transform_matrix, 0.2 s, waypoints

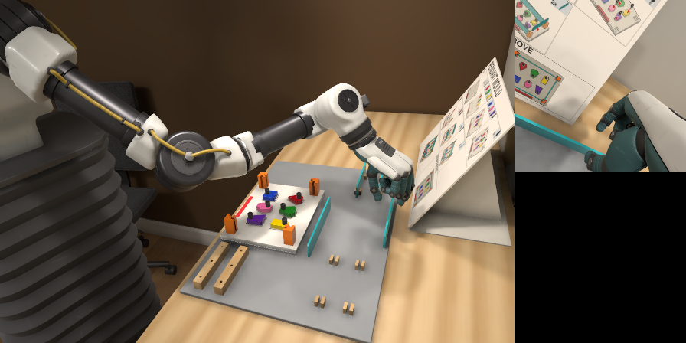R 458 -626 92, 0 0 -100, 23 -97 0, 17, tips 15 24 124, 15 69 125, 6 43 74, -10 40 66, -21 39 60. Base. Camera -185 -914 559, 60 63 -49, 68 -73 -10
matrix: 0.973 0.231 0.002 0.458 0.231 -0.973 0.001 -0.626 0.002 0.000 -1.000 0.092; gripper: 0.017; thumb: 0.015 0.024 0.124; index: 0.015 0.069 0.125; middle: 0.006 0.043 0.074; ring: -0.010 0.040 0.066; little: -0.021 0.039 0.060
base: 0.000 0.000 0.000

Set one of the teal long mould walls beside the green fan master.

matrix: 0.973 0.231 0.002 0.457 0.231 -0.973 0.001 -0.625 0.002 -0.001 -1.000 0.080; gripper: 0.011; thumb: 0.015 0.028 0.124; index: 0.015 0.064 0.125; middle: 0.006 0.043 0.073
